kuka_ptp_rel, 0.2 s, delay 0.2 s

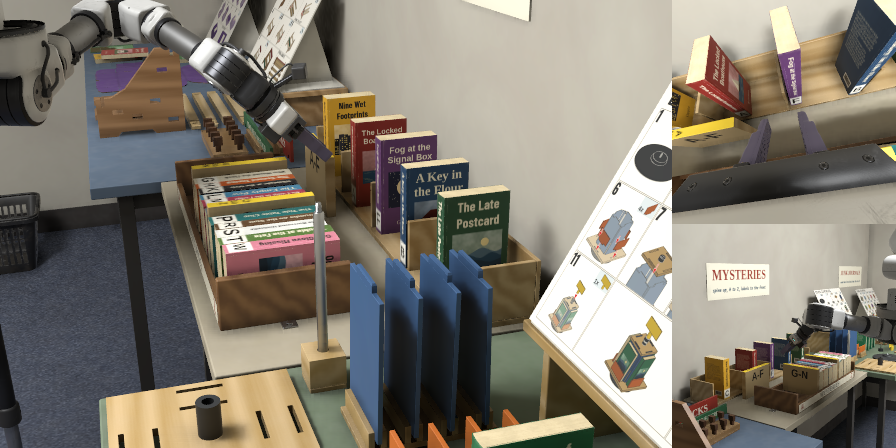R joints -64 103 94 133 129 65 -82, 751 -16 162, 71 -2 -70, -3 -100 0, 39. Torso joints 620. Base. Camera 355 -1510 630, 25 89 -37, 96 -28 -2

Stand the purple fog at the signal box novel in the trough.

PTP_REL {A1 2.22, A2 -1.59, A3 1.75, A4 -0.95, A5 7.05, A6 1.27, A7 -2.77}
